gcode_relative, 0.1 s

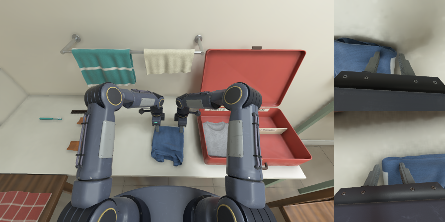R 537 -90 29, -8 0 -100, -100 5 8, 45. L 543 57 30, -9 0 -100, 99 -5 -9, 44. Base. Head 0 50. Camera 51 0 776, 64 0 -77, 0 -100 0

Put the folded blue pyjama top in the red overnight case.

T1 G91 G1 X-0.1 Y0.1 Z-1.4
T2 G91 G1 X-0.4 Y0.4 Z-1.4 A0.0 B0.0 C-0.3 S44.1
